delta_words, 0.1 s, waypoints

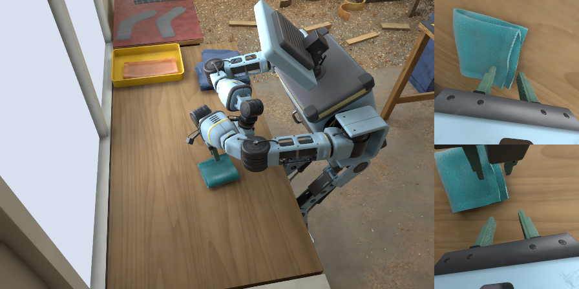R 82 1134 991, -26 96 -10, -34 1 94, 47. L -9 1154 954, 26 95 -19, -33 27 90, 44. Base. Camera 1198, 0 75 66, 100 0 0

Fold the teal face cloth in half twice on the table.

R right 4 near 2 tipaway 0 close 1 L down 16 tipnear 2 tipright 1 B500499500
